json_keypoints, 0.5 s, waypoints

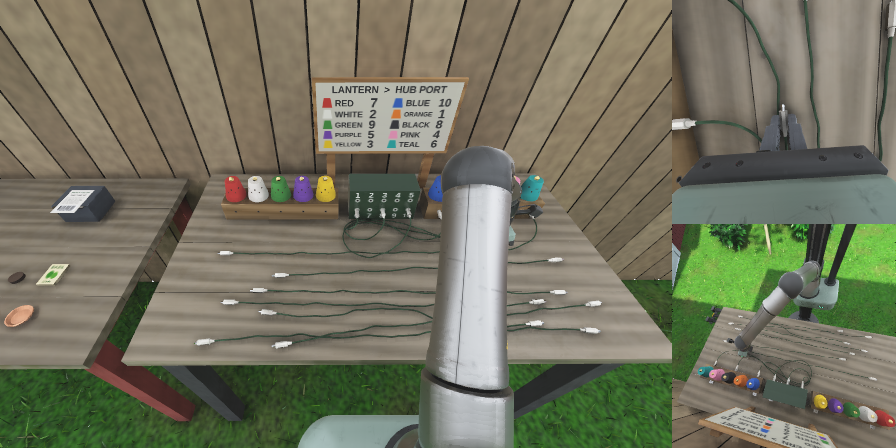R 579 -324 19, 0 -26 -97, -100 -2 0, 11. Base. Head 0 46. Camera 13 150 704, 70 0 -72, 0 -100 0
{"arm": {"points": [578.3, -293.2, 134.9, 594.4, -323.7, 18.9, 563.0, -324.2, 18.9]}, "base": [0.0, 0.0, 0.000], "head": [0.000, 0.799]}

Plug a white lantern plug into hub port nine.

{"arm": {"points": [584.9, -256.9, 192.9, 600.4, -285.0, 76.8, 580.4, -289.2, 77.0]}, "base": [0.0, 0.1, 0.000]}
